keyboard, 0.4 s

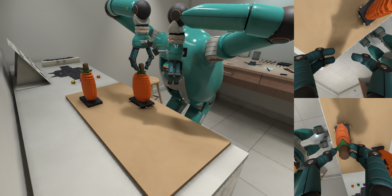R -21 203 744, 0 100 0, -86 0 -52, 31, tips 0 -24 145, 12 24 147, -12 24 147. L 103 222 600, -1 100 0, 10 0 99, 36, tips 0 28 130, 12 -26 131, -12 -26 131. Base. Camera 1206, 1 44 90, 100 -1 0

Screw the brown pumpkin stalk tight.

R> a1 w1 q45 L> x1
